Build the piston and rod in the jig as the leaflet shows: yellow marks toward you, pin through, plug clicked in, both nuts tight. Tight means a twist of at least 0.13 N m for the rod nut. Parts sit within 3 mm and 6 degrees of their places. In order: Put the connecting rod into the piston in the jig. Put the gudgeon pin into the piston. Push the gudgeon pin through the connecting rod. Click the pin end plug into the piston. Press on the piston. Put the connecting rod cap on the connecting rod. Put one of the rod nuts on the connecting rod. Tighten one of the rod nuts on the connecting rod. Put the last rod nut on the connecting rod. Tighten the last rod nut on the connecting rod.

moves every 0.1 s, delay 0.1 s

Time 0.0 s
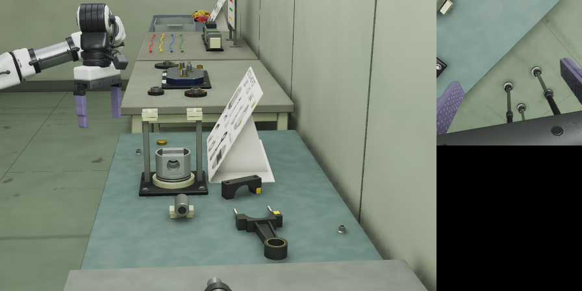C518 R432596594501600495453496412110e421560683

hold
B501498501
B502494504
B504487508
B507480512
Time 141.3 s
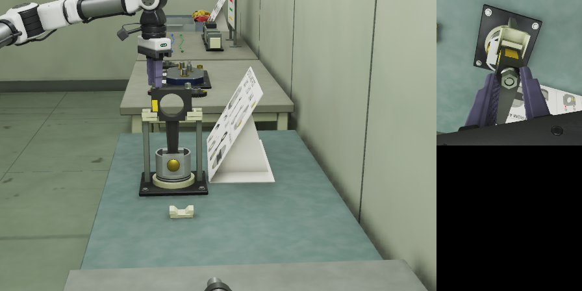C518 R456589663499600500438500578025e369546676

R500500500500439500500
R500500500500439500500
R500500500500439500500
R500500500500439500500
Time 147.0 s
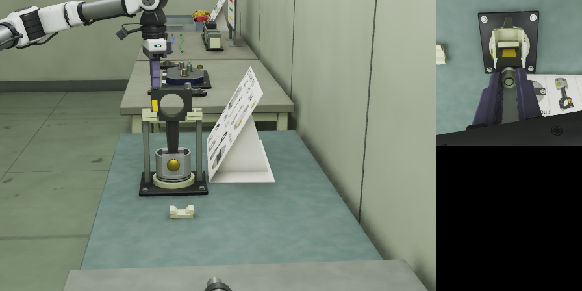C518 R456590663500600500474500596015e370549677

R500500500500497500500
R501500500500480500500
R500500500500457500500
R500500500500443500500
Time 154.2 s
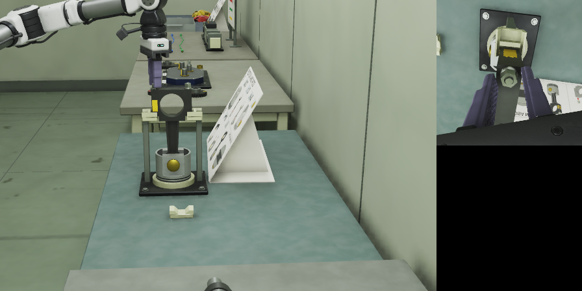C518 R456589663499600500460500592028e369548676

R501471500503500494522
R502465501505500491500
R503462502507500488527
R503463502508500487500
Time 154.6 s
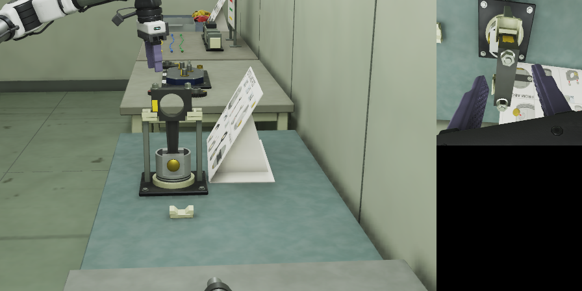C518 R457576664509599506460498592057e367543676

R503465502507500487506
R502474501505500490500
R502483501503500493500
R501492500502500497500
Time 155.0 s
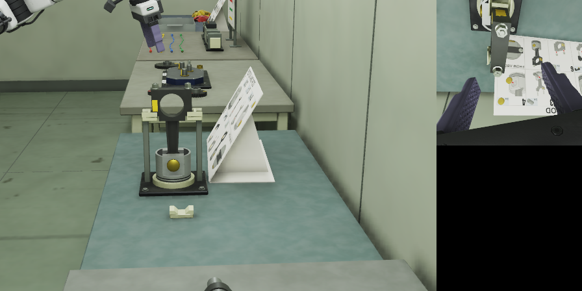C518 R458563664526595515460497592070e361537676

hold
hold
hold
hold
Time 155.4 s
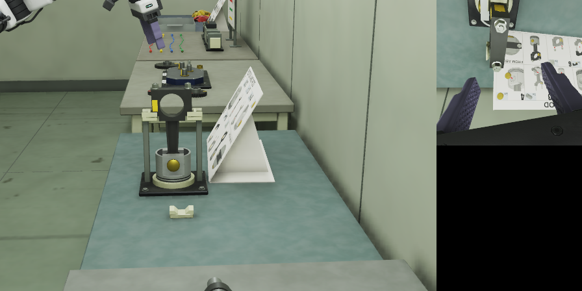C518 R458562664526595516460496591070e360536676

hold
hold
hold
hold
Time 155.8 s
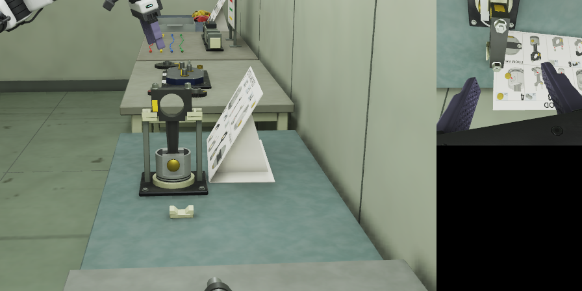C518 R458562664526595516460496591070e360536676

hold
hold
hold
hold
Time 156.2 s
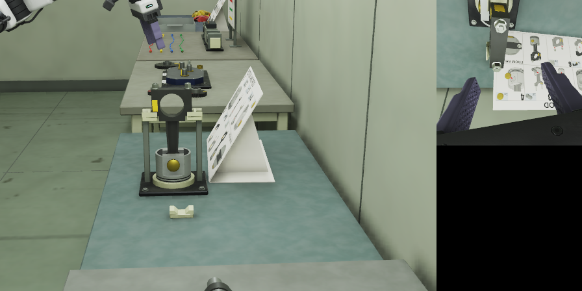C518 R458562664526595516460496591070e360536676

done
